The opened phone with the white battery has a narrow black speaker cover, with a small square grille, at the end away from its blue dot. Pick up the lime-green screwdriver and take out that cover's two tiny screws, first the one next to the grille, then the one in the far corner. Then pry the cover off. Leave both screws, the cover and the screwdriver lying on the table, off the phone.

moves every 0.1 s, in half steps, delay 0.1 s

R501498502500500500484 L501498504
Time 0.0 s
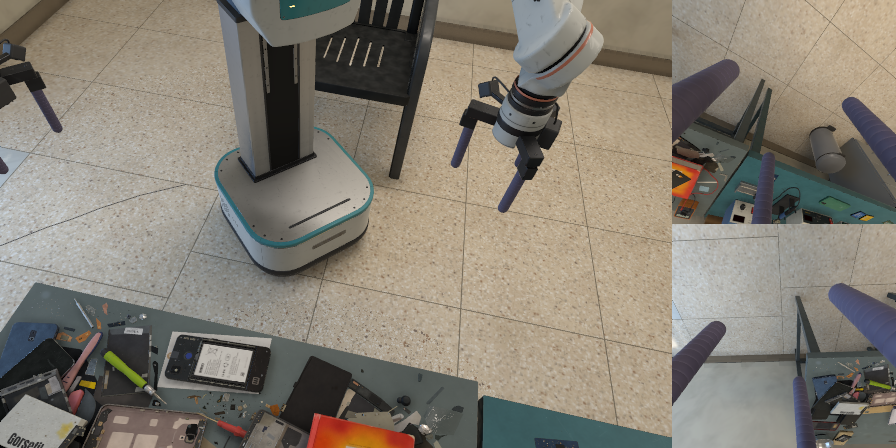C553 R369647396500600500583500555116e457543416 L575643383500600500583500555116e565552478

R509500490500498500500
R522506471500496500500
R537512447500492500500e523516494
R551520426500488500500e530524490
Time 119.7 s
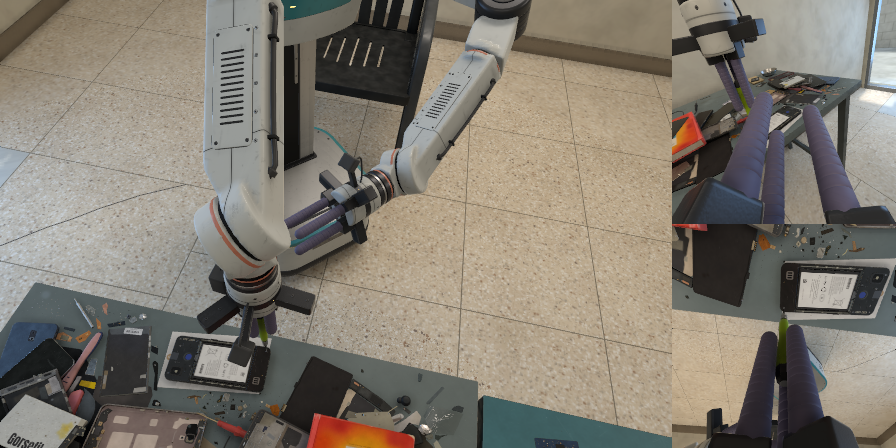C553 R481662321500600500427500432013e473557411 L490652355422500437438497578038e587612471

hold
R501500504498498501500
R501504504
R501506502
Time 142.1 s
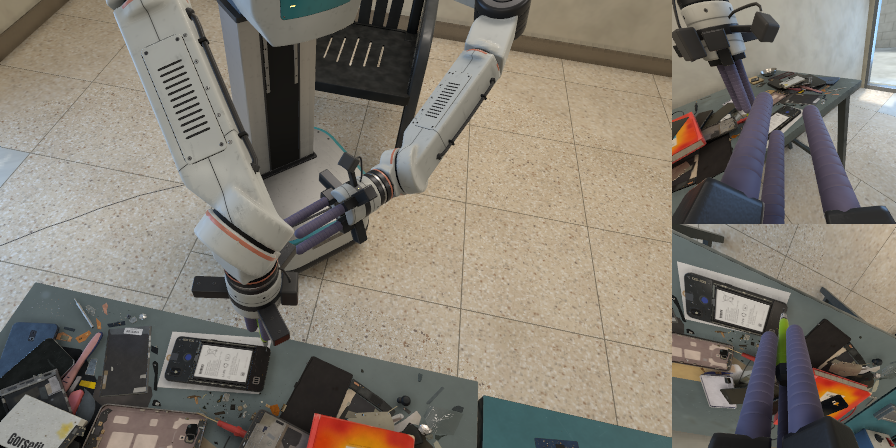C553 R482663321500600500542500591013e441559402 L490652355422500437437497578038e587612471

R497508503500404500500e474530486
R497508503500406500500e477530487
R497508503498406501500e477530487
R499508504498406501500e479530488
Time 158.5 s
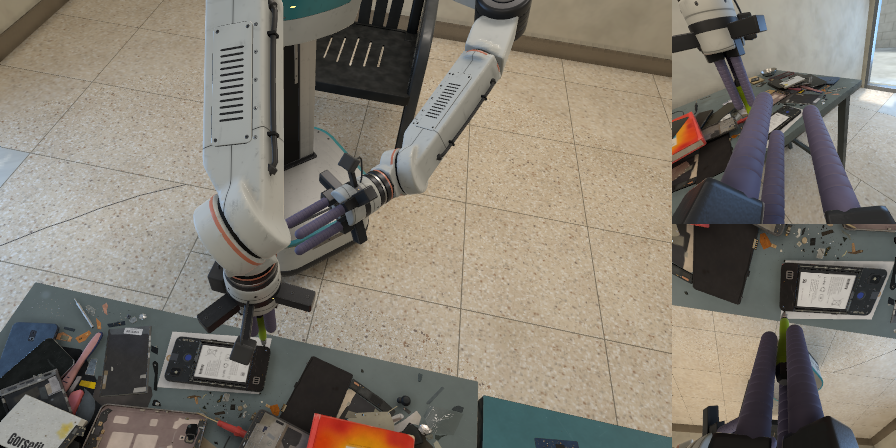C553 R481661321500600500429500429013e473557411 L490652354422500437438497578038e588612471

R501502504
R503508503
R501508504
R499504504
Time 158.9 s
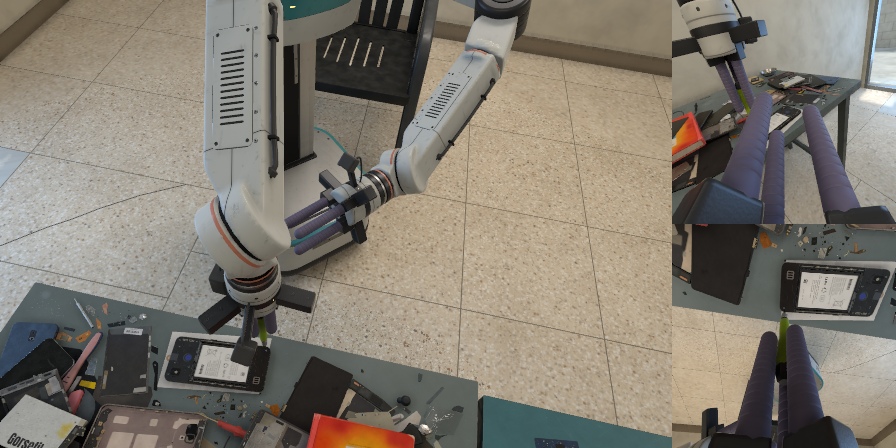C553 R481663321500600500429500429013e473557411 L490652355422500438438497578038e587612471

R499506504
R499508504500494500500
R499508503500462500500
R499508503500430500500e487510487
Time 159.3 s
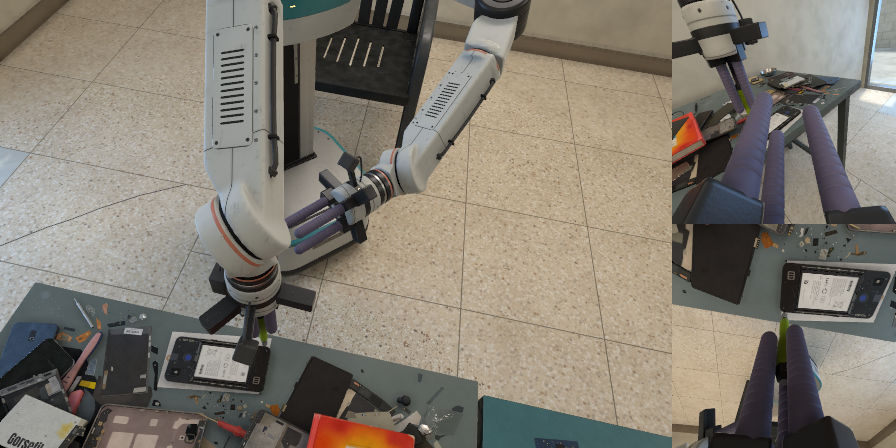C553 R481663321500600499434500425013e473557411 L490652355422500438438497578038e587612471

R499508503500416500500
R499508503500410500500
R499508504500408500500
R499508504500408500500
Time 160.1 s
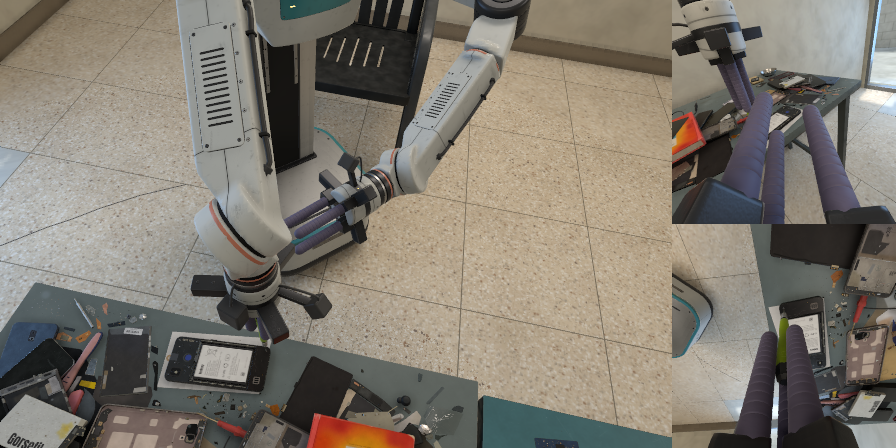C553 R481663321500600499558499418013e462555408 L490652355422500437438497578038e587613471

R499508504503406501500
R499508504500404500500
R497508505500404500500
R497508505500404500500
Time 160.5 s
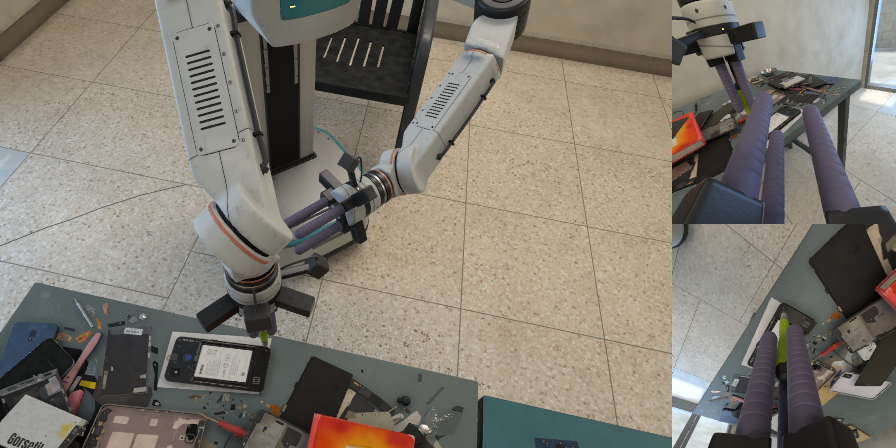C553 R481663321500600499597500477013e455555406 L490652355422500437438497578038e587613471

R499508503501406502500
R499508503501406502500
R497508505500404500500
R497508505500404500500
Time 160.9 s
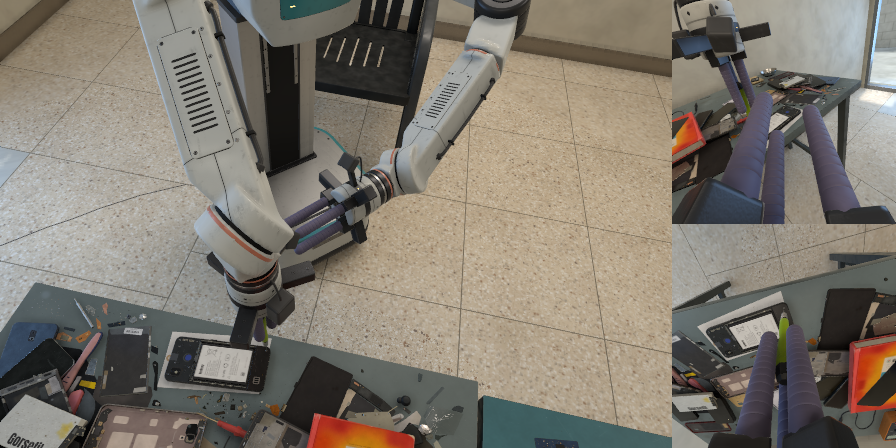C553 R481663321500600499589500546013e448557404 L490652355422500437438497578038e587613471

R497508505501406502500
R497508503501406502500
R497508503501404502500
R497508503500404500500e466532482
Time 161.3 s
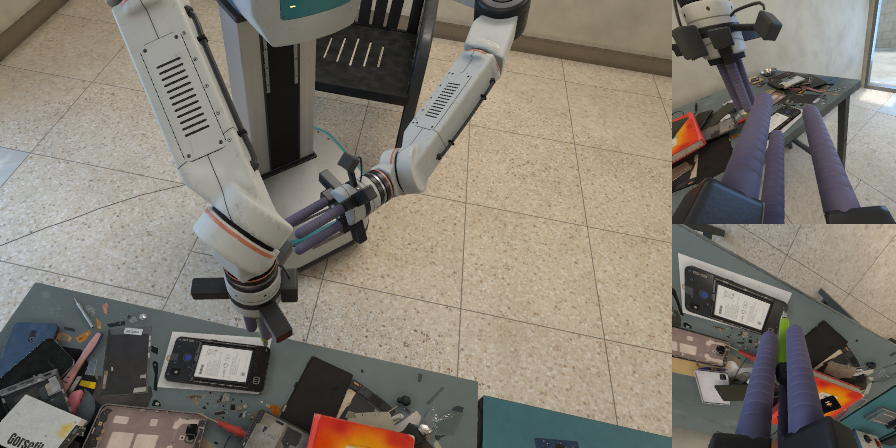C553 R481663321500600499536501593013e441559402 L490652355422500437437497578038e587613471

R497508505500404500500e466534482
R497508505501404502500
R499508504501404502500
R499508503500406500500
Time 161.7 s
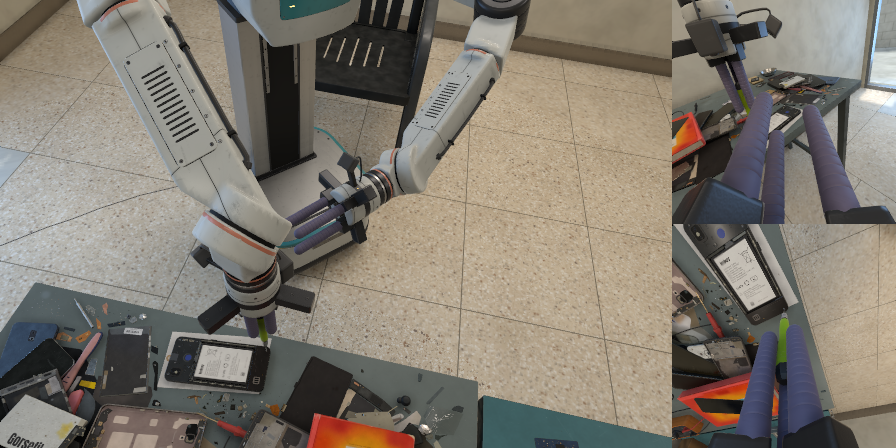C553 R481663321500600500465500594013e433563400 L490652355422500437438497578038e587612471

R497508503500408500500
R497508503500408500500
R499508503498408501500
R499508504498408501500e482532489
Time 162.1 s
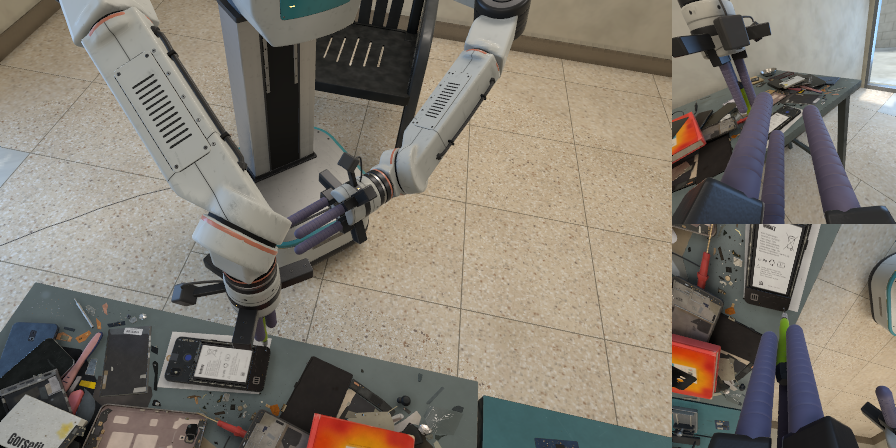C553 R481663321501600500413501550013e428568399 L490652355422500437437497578038e587612471

R497508505500408500500e484534489
R497508503500408500500e488534489
R497508503501408502500e491532492
R499508503499410503500
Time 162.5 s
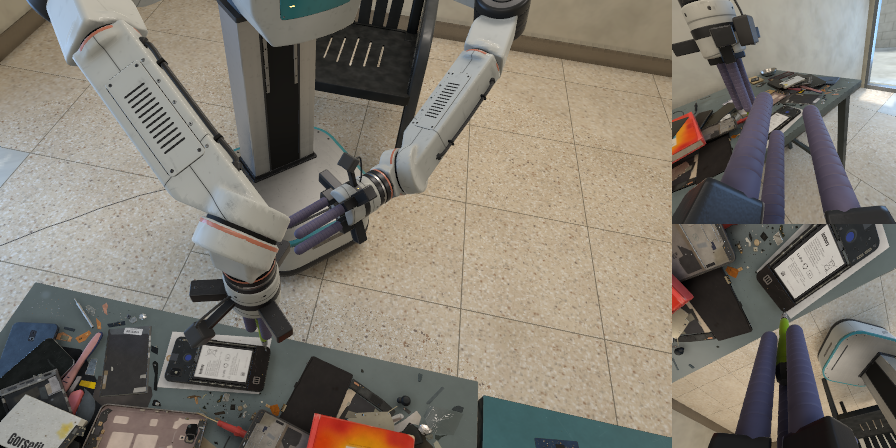C553 R481663321501600500402501482013e423573397 L490652355422500437438497578038e587612471

R499508503498412501500
R497508505500426500500
R497508505500448500500
R499508503500462500500
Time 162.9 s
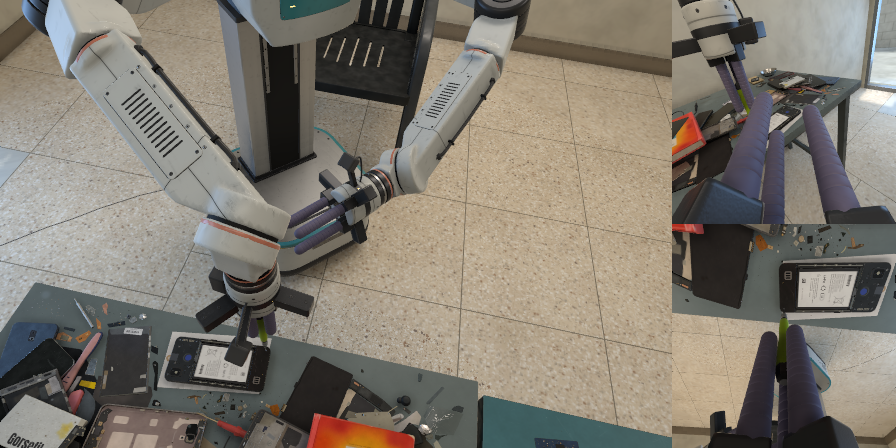C553 R481663321500600500428500431013e421577396 L490652355422500437438497578038e587612471

R499508503500466500500
R499508503501466502500
R499508504501464502500e498526494
R499508504500468500500e489538493
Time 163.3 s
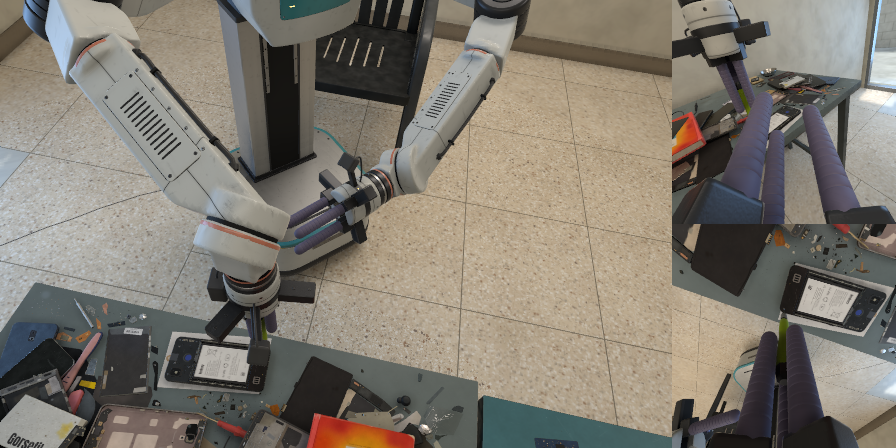C553 R481663321500600500448500414013e420578396 L490652355422500437438497578038e587612471

Re492532494
R497508503
hold
R499508504501498502500
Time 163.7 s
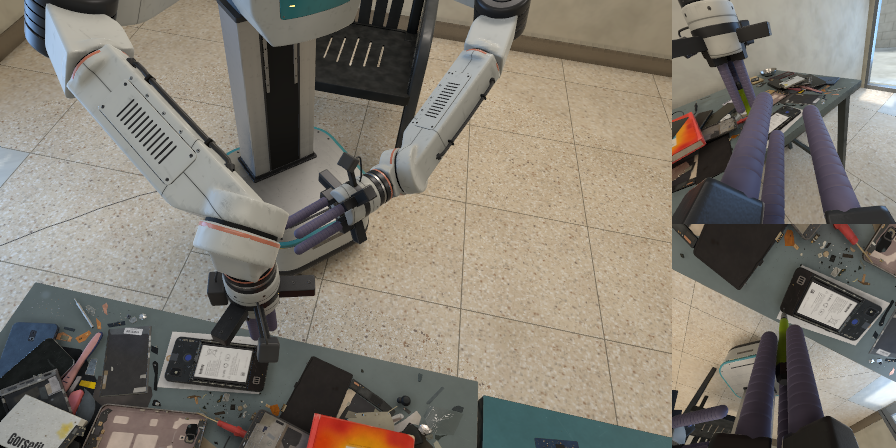C553 R481663321501600500457500409013e418583395 L490652355422500437438497578038e587612471

hold
R497502503
R497490503500500500500
R499480503
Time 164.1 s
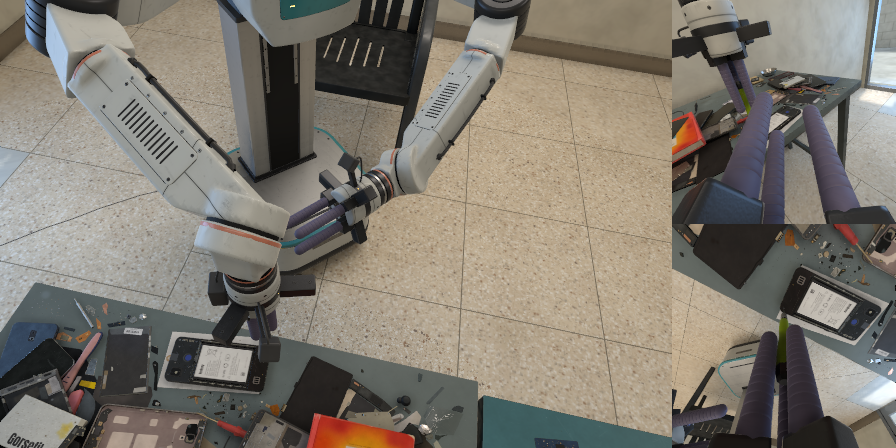C553 R481663321500600500458500409013e418583395 L490652354422500437437497578038e587612471

R501480504
hold
R499498504
hold
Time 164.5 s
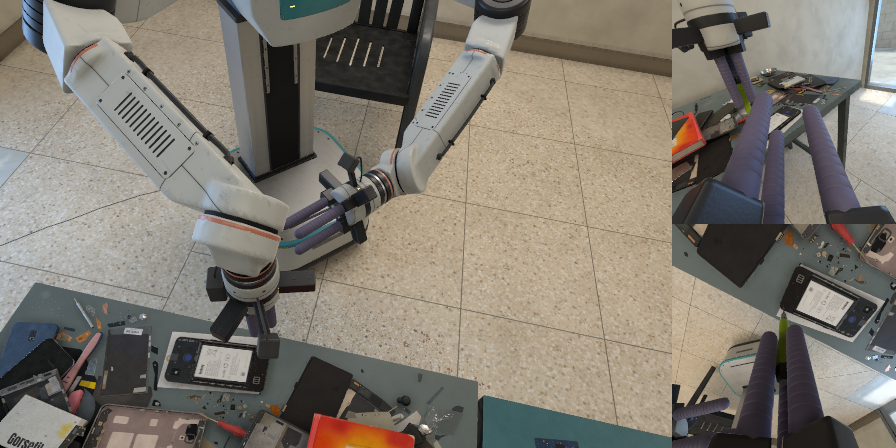C553 R481660321500600500458500409013e417582396 L490652355422500437438497578038e588612472

hold
hold
R508496504497518503500
R516496503494536506500
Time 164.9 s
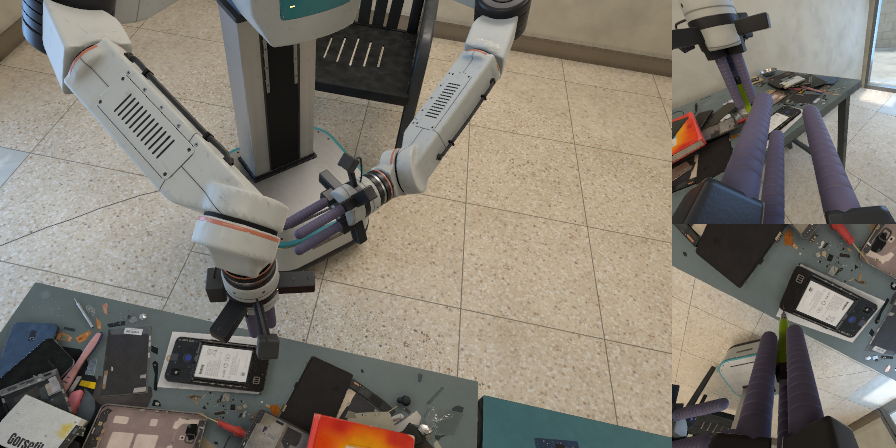C553 R481661321500600500456500410013e417582396 L490652354422500437438497578038e588612472

R522496501489552510500
R528496501487564513500
R532496500486570513500
R533496497486572513500e575488498
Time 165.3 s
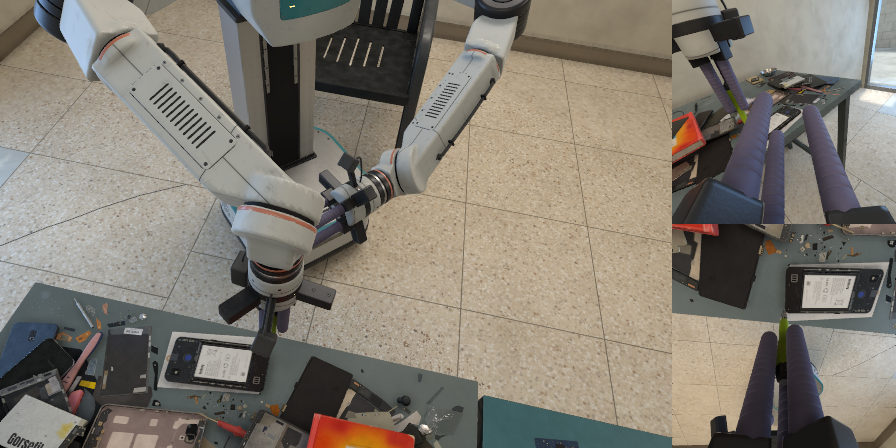C553 R486661321491599494423489437013e425577396 L490652355422500437438497578038e588612472

R530498496485572511500
R530504496480574511500
R530502496476574510500
R530504496472574510500
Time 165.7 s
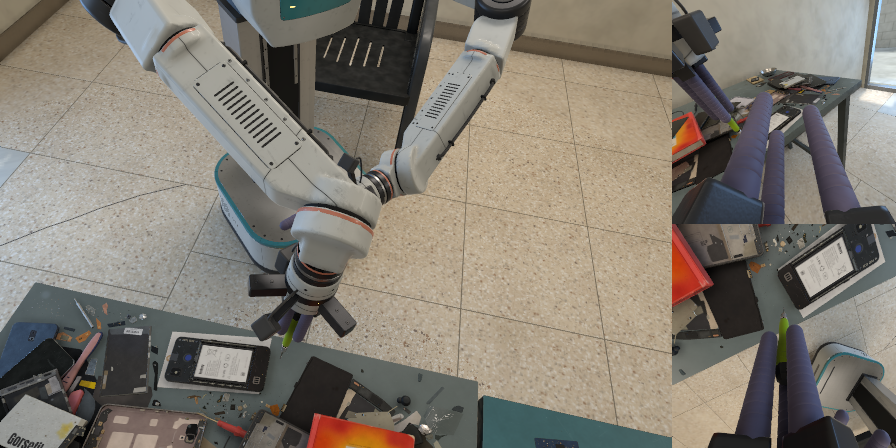C553 R493661319477597490403476490013e441573396 L490652354422500438438497578038e588612471

R530508494468574506500
R532510494467574507500e585526507
R531510492467572507500
R527510491472560505500
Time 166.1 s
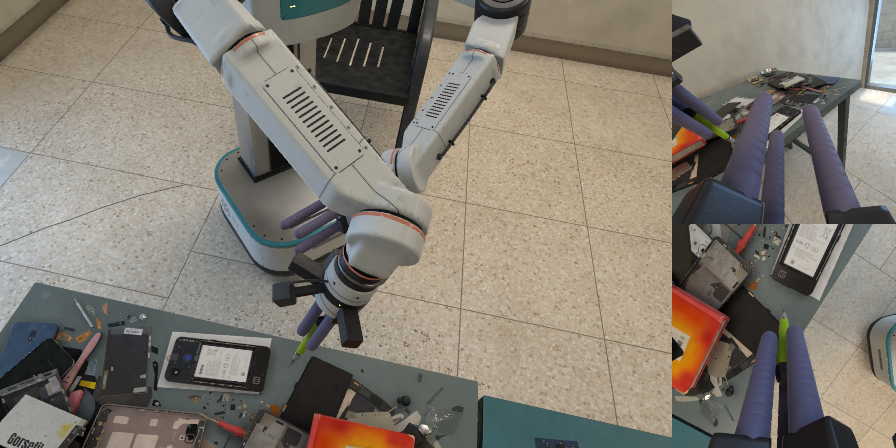C553 R500664317464592484416475549013e458574398 L490652355422500437438497578038e588612471

R521506493479546505500
R510502499487526504500
R503498503494508502500
hold
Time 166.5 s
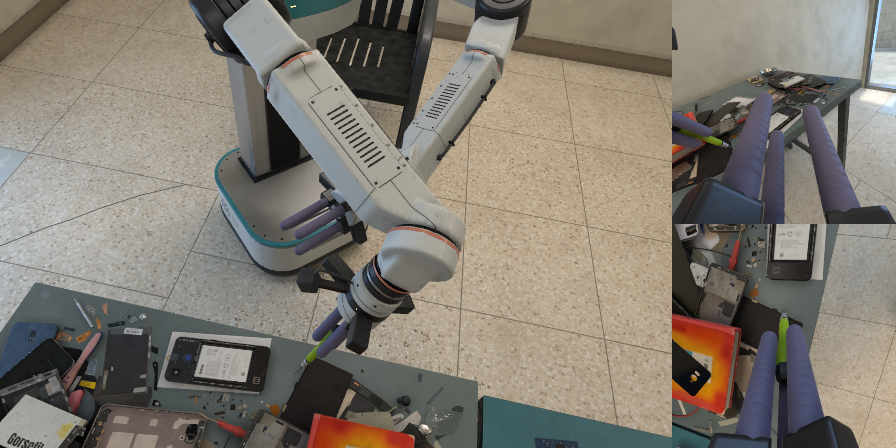C553 R504665315456588483435481573013e472581400 L490652354422500438438497578038e587612471

hold
hold
hold
R501502504
R501506504499502498500
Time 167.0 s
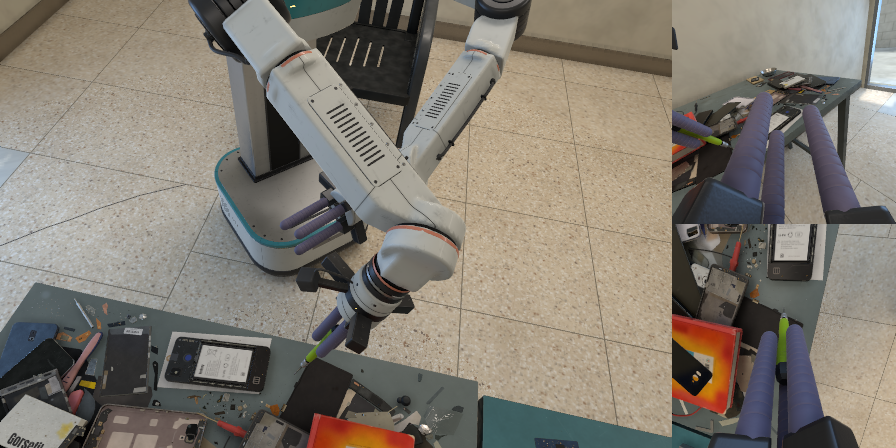C553 R504665315456588483435481573013e472581400 L490652354422500437438497578038e587612471

R501508504
R501506504500500500500
R504502505
R504500505
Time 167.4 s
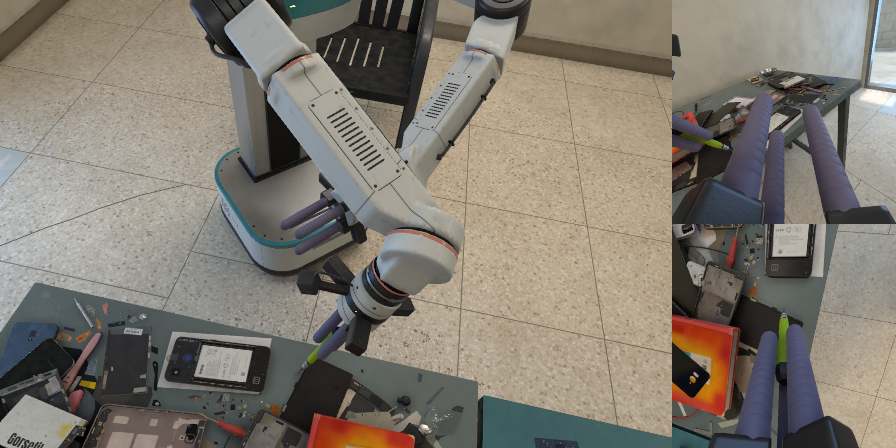C553 R504667315456588484435482574013e472582400 L490652354422500437438497578038e587612471

R504498505
R506496504
R506496506
R504496507
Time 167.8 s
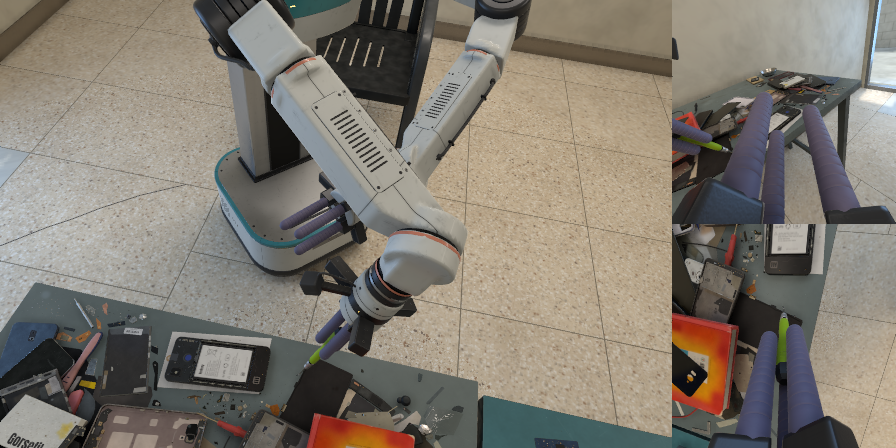C553 R505668315456588484435482574013e473583400 L490652354422500438438497578038e587612471

R504496507
R504496507
R504496507
R504496507
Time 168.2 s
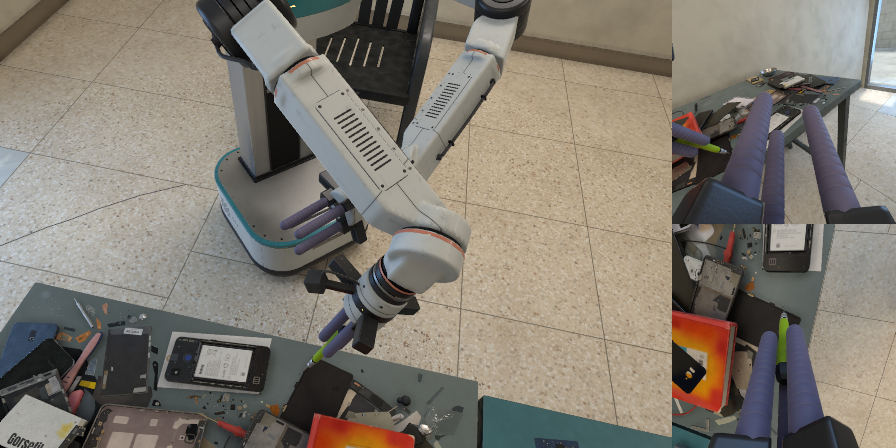C553 R506668316456588484435482574013e474583400 L490652355422500438438497578038e587612471

R504496507
R504498507
R504496505
R504496505
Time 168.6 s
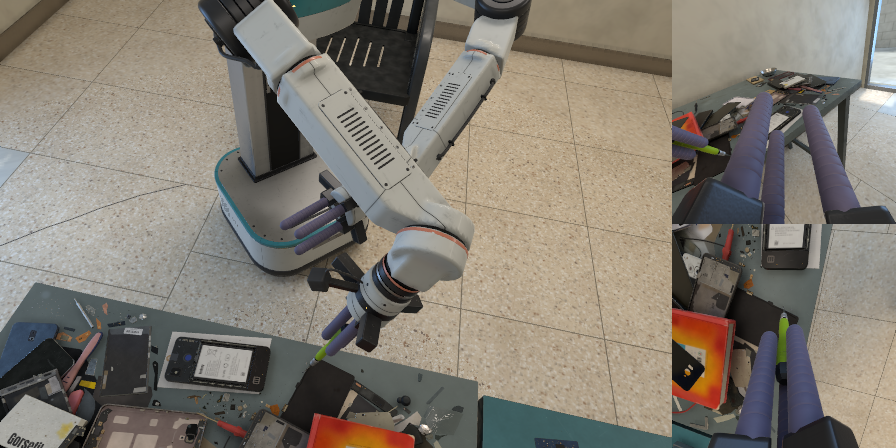C553 R508668317456588484435482574013e475583401 L490652354422500437438497578038e587612471

R504492505
R502490506
R497486505
R496486506
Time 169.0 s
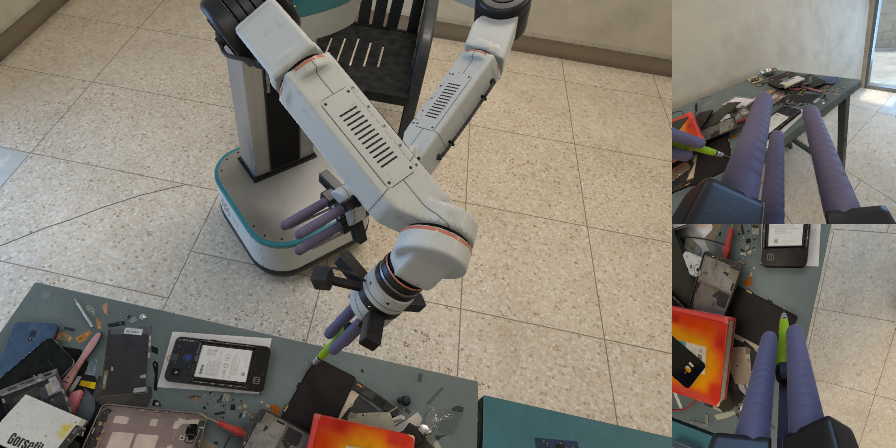C553 R508667317456588483435482574013e475583401 L490652354422500437438497578038e587612471

R496490506
hold
R499498504
hold
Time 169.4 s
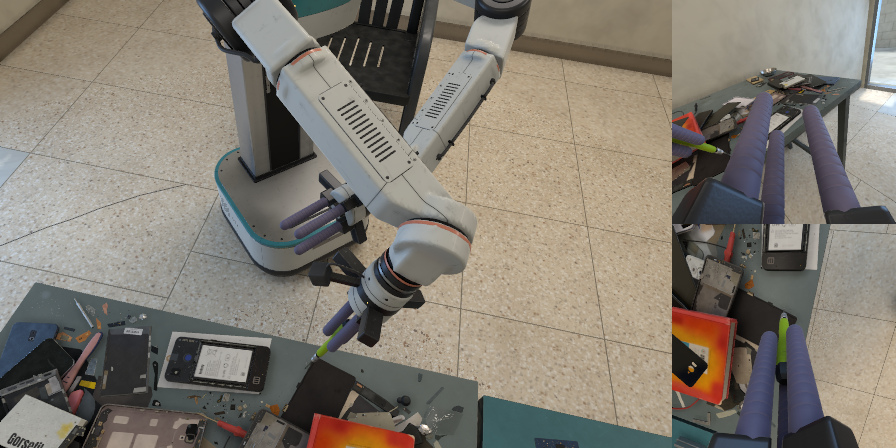C553 R508665317456588484435482574013e474581401 L490652355422500438438497578038e587612471

hold
R503496516
R505496526
R504496524
R501500516500500500500
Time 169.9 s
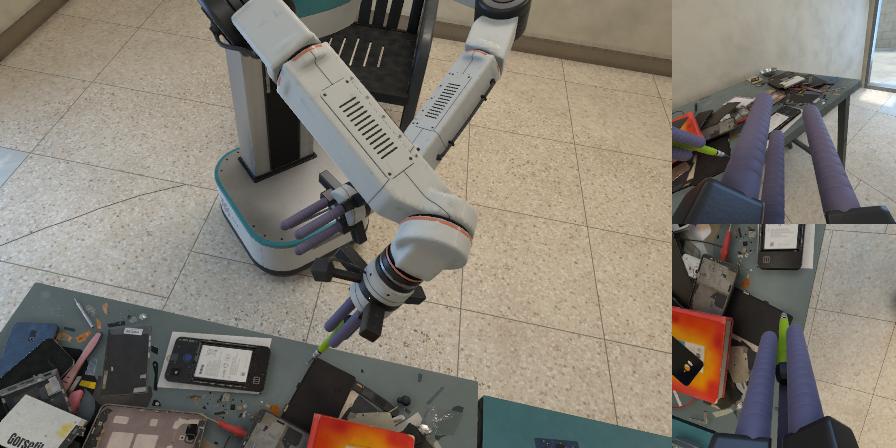C553 R508665320456588483435482574013e474578401 L490652354422500438438497578038e587612471

R501502508
R499504503
R497502499
R497498497
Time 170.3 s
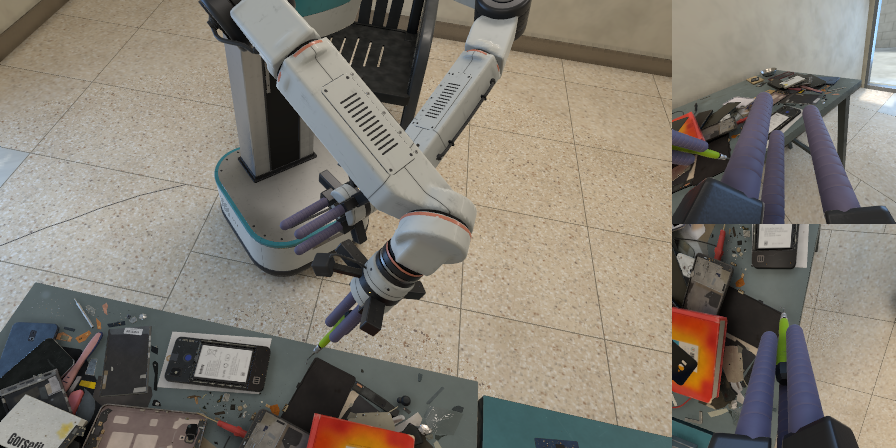C553 R509666321456588483435482574013e473578402 L490652354422500438438497578038e587612471

R497496497
R497496497
R496494493
R495492491
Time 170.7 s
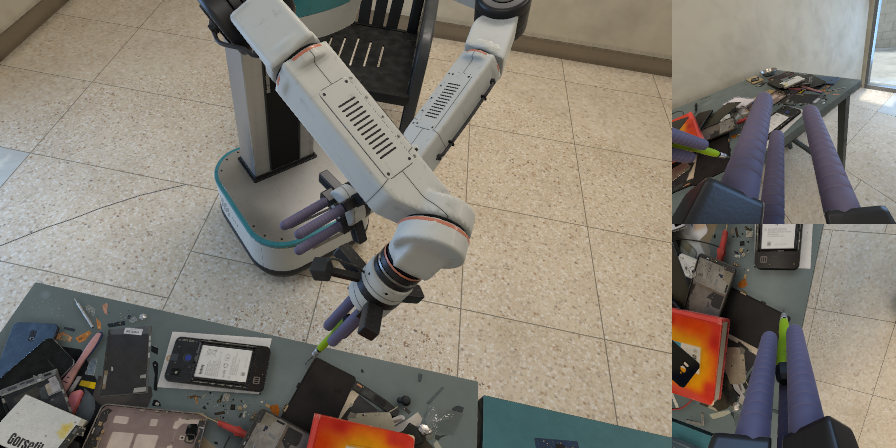C553 R508666320456588483435482574013e473579401 L490652355422500437438497578038e587612471

R492494490
R492498488
R492500490
R496502493
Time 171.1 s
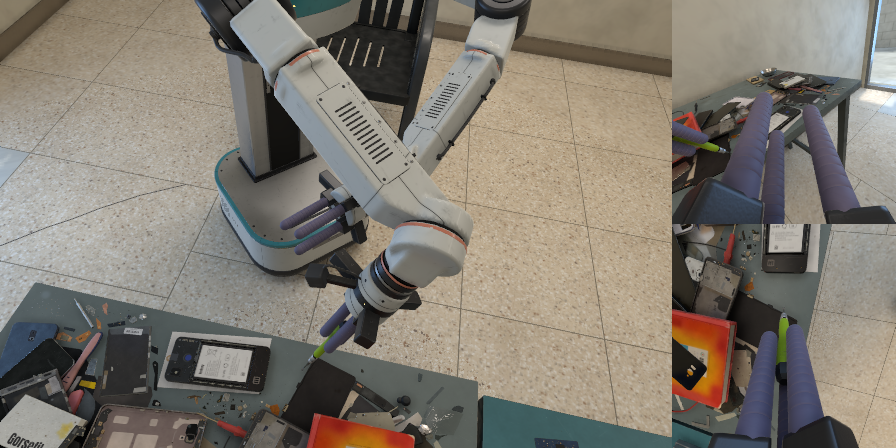C553 R506666317456588484435481574013e474581401 L490652355422500437438497578038e587612471

R500502500
R501502504
R504500505
R504500505
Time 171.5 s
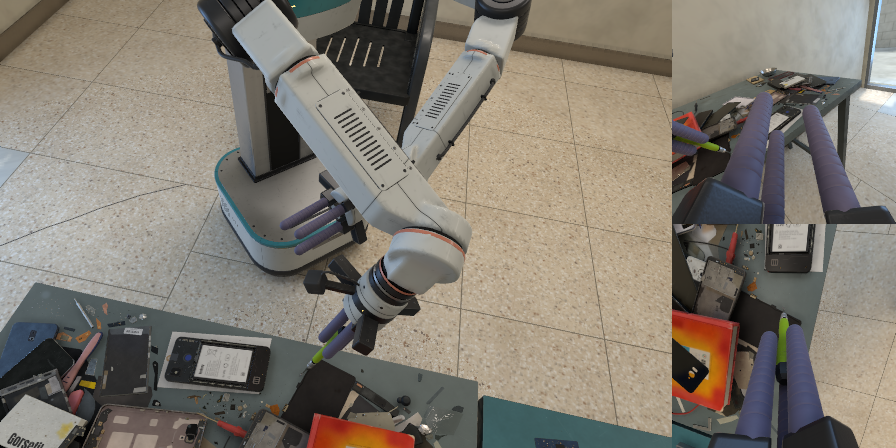C553 R506667315456588483435482574013e474583401 L490652354422500437438497578038e587612471

R506498504
R504498505
R504496505
R504496507
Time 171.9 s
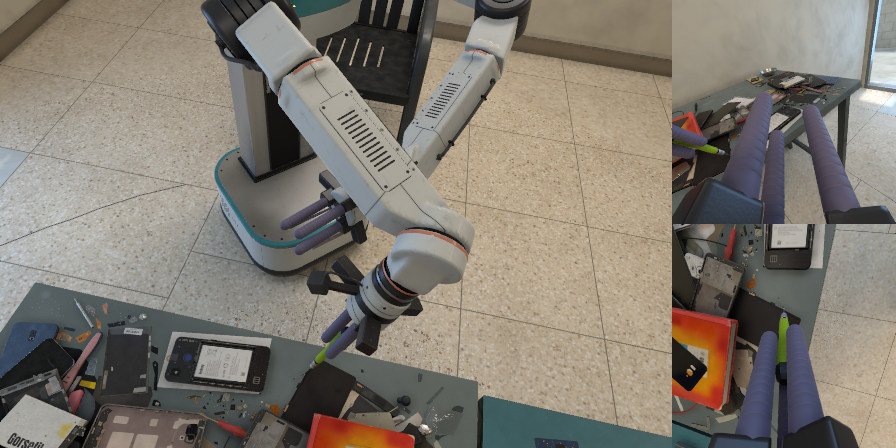C553 R507668316456588483435482574013e475584401 L490652354422500437438497578038e587612471

R504496507
R504496507
R506496506
R506496506
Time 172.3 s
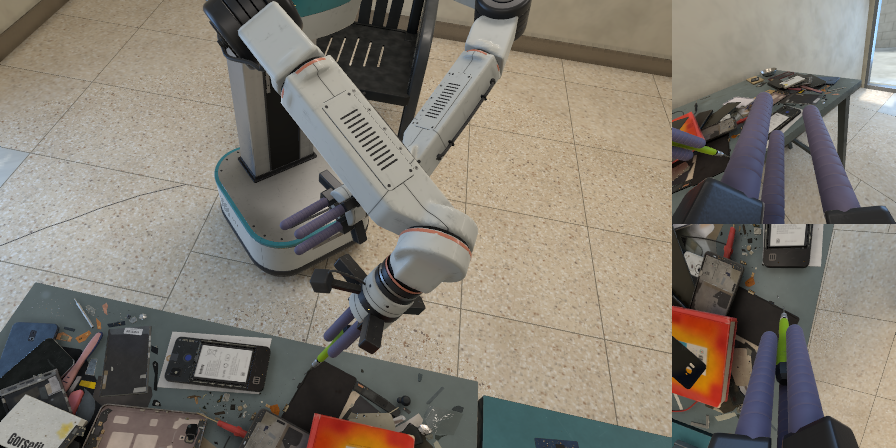C553 R508667316456588483435482574013e476584401 L490652355422500438438497578038e587612471

R504496507
R504498507
R504496505
R504496505
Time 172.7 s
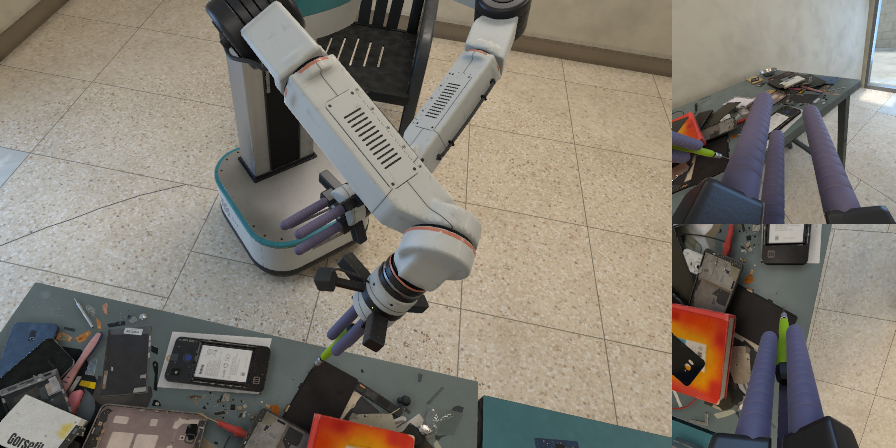C553 R510667317456588483435482574013e477584401 L490652354422500437438497578038e587612471

R504494505
R502490506
R499482504
R497480505
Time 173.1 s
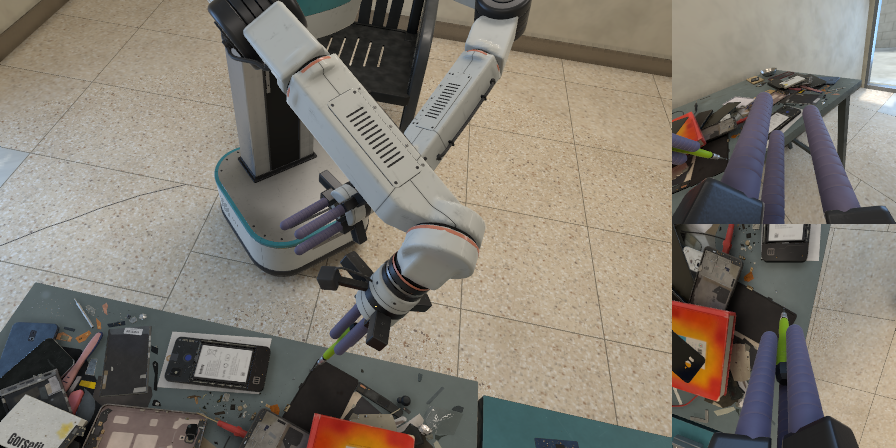C553 R511666317456588483435482574013e477584402 L490652354422500437438497578038e587612471

R497486505
hold
hold
hold
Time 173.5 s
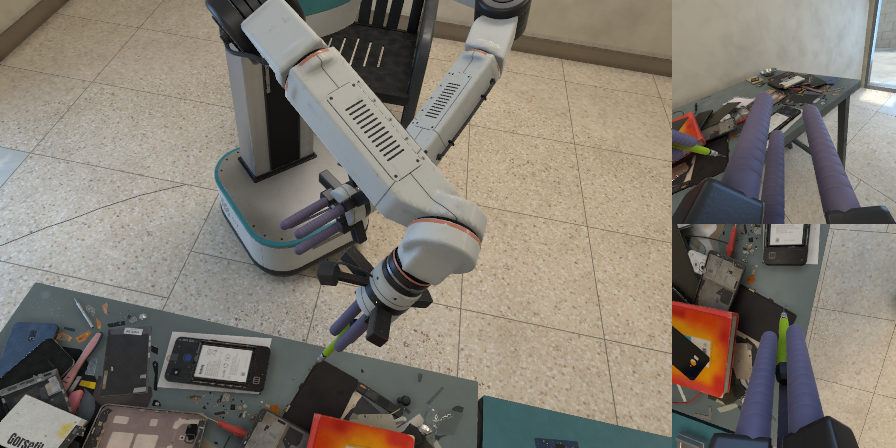C553 R510664317456588483435482574013e477582402 L490652355422500438438497578038e587612471

hold
hold
hold
hold
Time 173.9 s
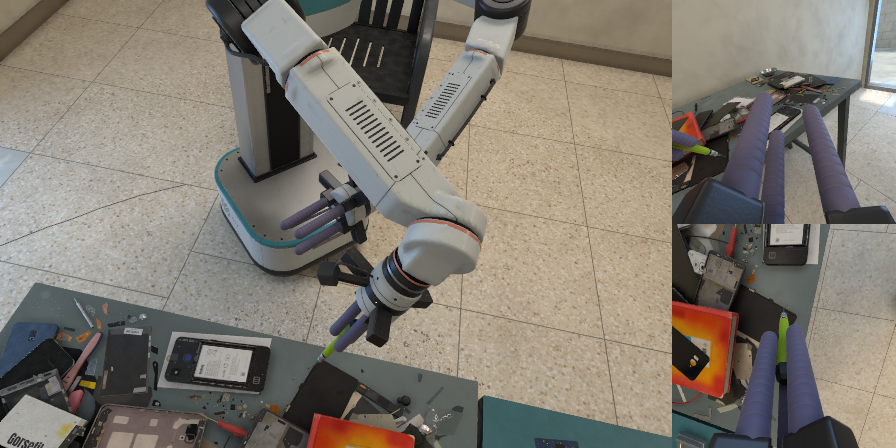C553 R510664317456588483435482574013e477583402 L490652354422500438438497578038e587612471

hold
hold
hold
hold
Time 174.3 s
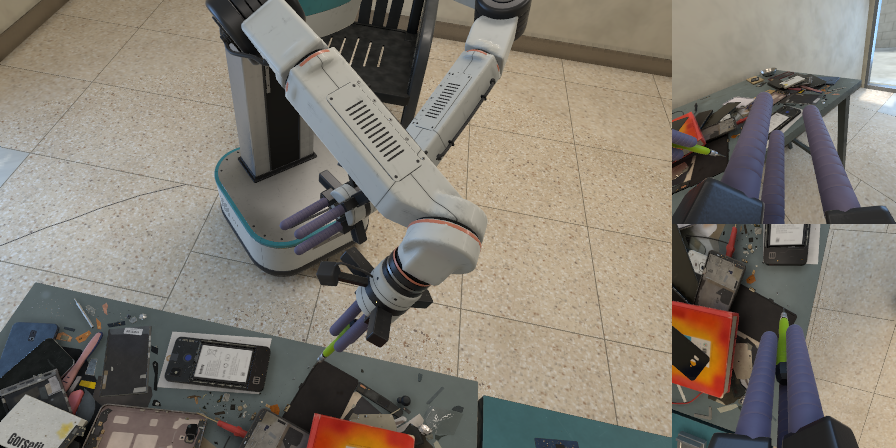C553 R510664317456588483435482574013e477583402 L490652354422500438438497578038e587612471

hold
hold
hold
hold
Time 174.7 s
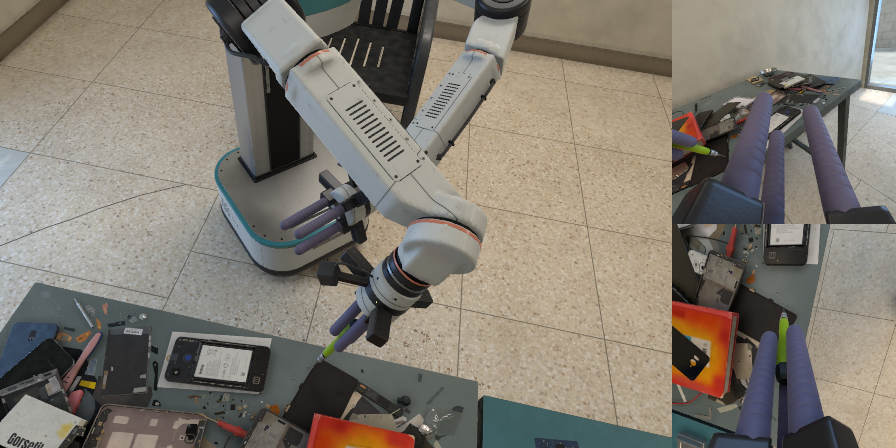C553 R510664317456588483435482574013e477583402 L490652354422500438438497578038e587612471

hold
hold
hold
hold
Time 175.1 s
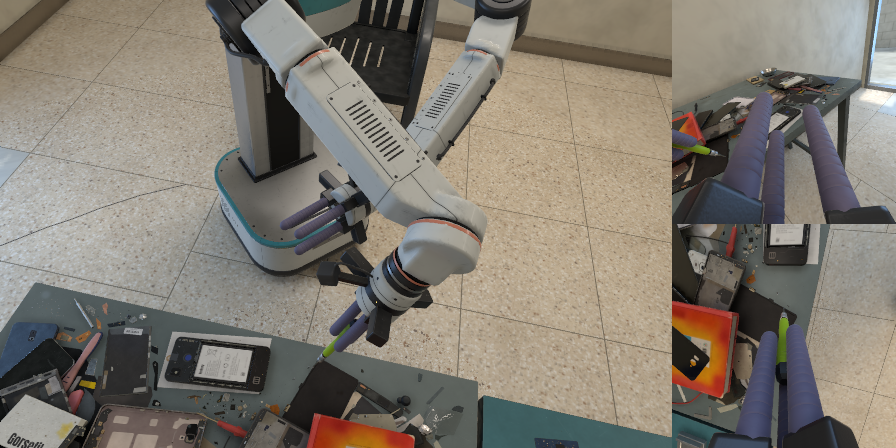C553 R510664317456588483435482574013e477583402 L490652354422500438438497578038e587612471

hold
R478492503501500496500
R454486503504500488500
R429480503508502480500e407458481
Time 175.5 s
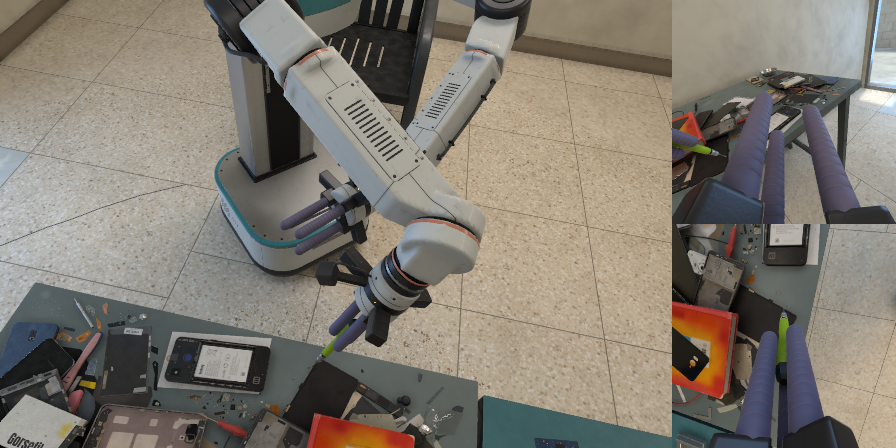C553 R509664317457589483435482574013e475580401 L490652354422500438438497578038e587612471

R415480505506506475500e386456482
R423484503501528470500e396468491
R439486502494554468500
R452490501488574466500
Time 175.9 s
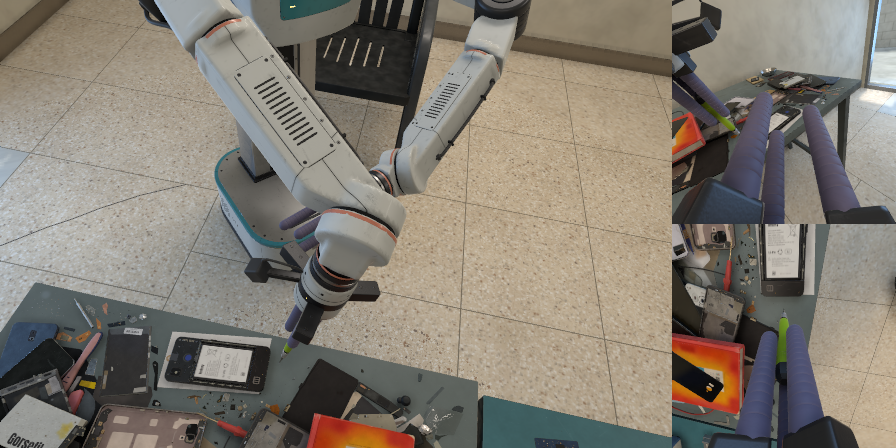C553 R492661317473596489440492579013e451569398 L489652355422500438438497578038e587612471

R459494503486588465500
R461494505486592465500
R462496506490592463500e434480512
R460498501502590461500e432502506
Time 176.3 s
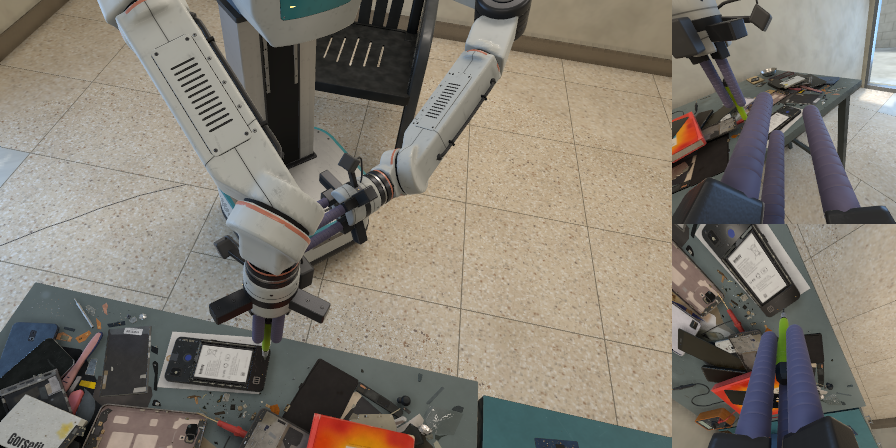C553 R483660317493599489499510599013e435561401 L490652354422500438438497578038e588612472

R456500496513586458500
R456502496518582454500
R456504500520580453500
R460506505518572458500
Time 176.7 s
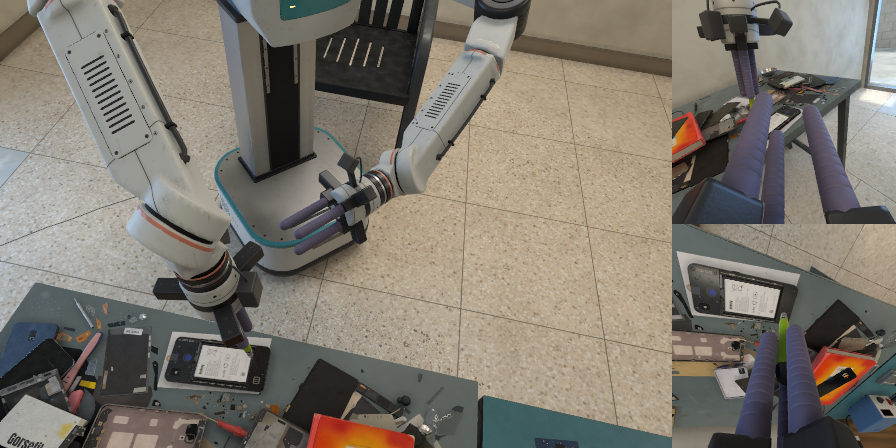C553 R473661316519598493563494578013e418562403 L490652354422500438438497578038e587612471

R467510507516560465500
R481510506509538478500
R493508504503516491500
R501504504
